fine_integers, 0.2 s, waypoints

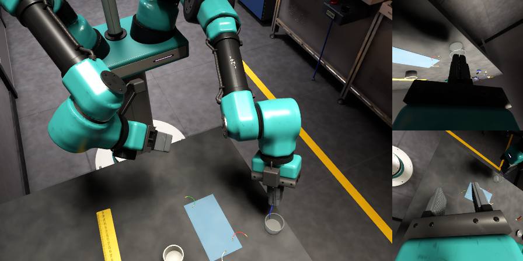R 707 -137 1031, -1 71 -70, 80 43 42, 56. L 910 56 934, 41 -14 -90, 77 58 26, 0. Camera 1151 -277 1607, -57 31 -76, 48 88 0
70718,-13711,103135,-11624,-23355,-9753,5553,91047,5626,93434,12609,23824,947,46

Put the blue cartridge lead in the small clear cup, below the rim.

70523,-14049,103344,-11653,-23445,-9673,5952,91610,5825,92728,11441,24333,1353,35
